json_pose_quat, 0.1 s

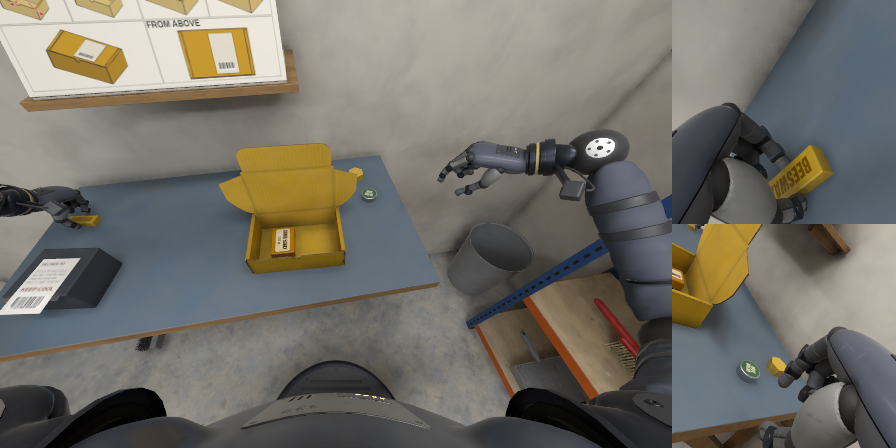R 524 -268 994, 20 37 -91, 42 80 42, 21, tips 15 22 124, 16 72 126, 6 44 75, -10 40 66, -21 39 60. L 525 701 868, 2 26 -97, -100 -2 -3, 13, tips 15 -26 124, 15 -64 126, 7 -44 68, -10 -40 60, -21 -40 54. Base. Head 0 52. Camera 125 0 1353, 62 0 -79, 0 -100 0
{"right": {"position": [0.524, -0.268, 0.994], "rotation": [0.052, 0.234, 0.948, 0.210], "gripper": 0.021, "thumb": [0.015, 0.022, 0.124], "index": [0.016, 0.072, 0.126], "middle": [0.006, 0.044, 0.075], "ring": [-0.010, 0.040, 0.066], "little": [-0.021, 0.039, 0.060]}, "left": {"position": [0.525, 0.701, 0.868], "rotation": [0.100, -0.708, 0.694, 0.084], "gripper": 0.013, "thumb": [0.015, -0.026, 0.124], "index": [0.015, -0.064, 0.126], "middle": [0.007, -0.044, 0.068], "ring": [-0.010, -0.040, 0.060], "little": [-0.021, -0.040, 0.054]}, "base": [0.000, 0.000, 0.000], "head": [0.000, 0.906]}

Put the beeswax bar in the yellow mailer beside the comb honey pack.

{"right": {"gripper": 0.022, "index": [0.015, 0.073, 0.125], "middle": [0.006, 0.044, 0.074], "ring": [-0.010, 0.040, 0.065]}, "left": {"position": [0.525, 0.702, 0.873], "gripper": 0.000, "thumb": [0.016, -0.038, 0.122], "index": [0.017, -0.053, 0.122], "middle": [0.007, -0.044, 0.065], "ring": [-0.010, -0.041, 0.058], "little": [-0.021, -0.040, 0.053]}, "head": [0.001, 0.906]}
